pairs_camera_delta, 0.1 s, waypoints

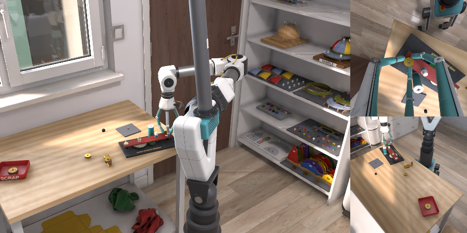R -39 80 1957, -1 87 49, -88 22 -42, 26, tips 0 -18 200, 20 3 199, -14 13 200. Base. Camera 1854, 1 -87 -49

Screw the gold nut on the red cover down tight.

position x=-1 y=-6 z=-4 rotation rx=+0.0 ry=-0.2 rz=-0.3 grip=+4 thumb thumb_x=+0 thumb_y=-3 thumb_z=+0 index index_x=+2 index_y=+4 index_z=+0 middle middle_x=-3 middle_y=+1 middle_z=+0 | base forward=+0 left=+1 turn_left=+0.0
